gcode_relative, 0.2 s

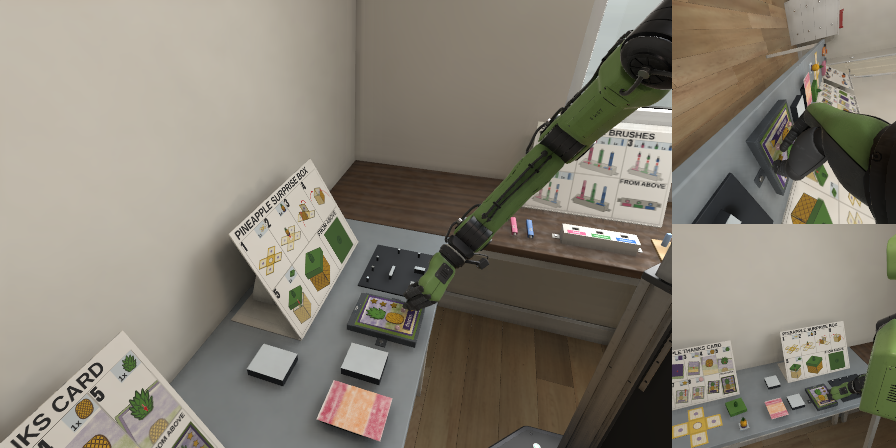R 264 -430 42, 44 -52 -73, 72 70 -7, 7, tips 15 30 124, 15 61 125, 6 43 74, -10 40 66. Camera 745 150 728, -38 -76 -53, -89 45 -2

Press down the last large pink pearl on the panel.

G91 G1 X0.4 Y0.4 Z7.1 A0.5 B-0.5 C1.2 S24.5
M100 (thumb) 0.2 -12.7 0.1
M100 (index) 0.6 16.4 -1.3
